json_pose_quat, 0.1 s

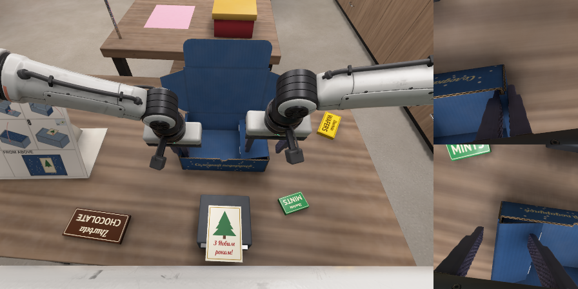R 460 -128 83, 26 -1 -97, 4 100 0, 75. L 472 100 37, 26 -1 -97, 3 100 0, 9. Base. Head 0 55. Camera 142 0 551, 57 0 -82, 0 -100 0
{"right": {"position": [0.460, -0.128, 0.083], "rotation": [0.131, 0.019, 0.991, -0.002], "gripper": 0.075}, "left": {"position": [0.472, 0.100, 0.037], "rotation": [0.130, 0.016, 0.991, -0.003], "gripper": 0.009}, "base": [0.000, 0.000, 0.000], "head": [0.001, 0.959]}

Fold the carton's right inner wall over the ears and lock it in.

{"right": {"position": [0.460, -0.132, 0.065], "gripper": 0.035}, "left": {"rotation": [0.131, 0.016, 0.991, -0.003], "gripper": 0.022}}
